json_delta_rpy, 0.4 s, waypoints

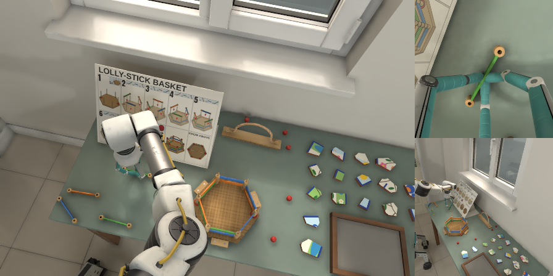R 564 -6 14, 0 0 -100, -100 -9 0, 0, tips 0 -7 199, 5 4 198, -3 4 199. Base. Camera 287 -320 972, 46 12 -88, 36 -93 6

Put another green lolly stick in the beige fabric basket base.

{"arm": {"position": {"x": -1.9, "y": -14.9, "z": 57.1}, "rotation": {"roll": -0.1, "pitch": 0.2, "yaw": 3.9}, "grip": 0.30, "thumb": {"thumb_x": 0.0, "thumb_y": 31.9, "thumb_z": -16.1}, "index": {"index_x": -35.8, "index_y": -22.3, "index_z": -22.7}, "middle": {"middle_x": 35.9, "middle_y": -24.2, "middle_z": -24.5}}, "base": {"forward": 0.0, "left": 0.2, "turn_left": 0.0}}
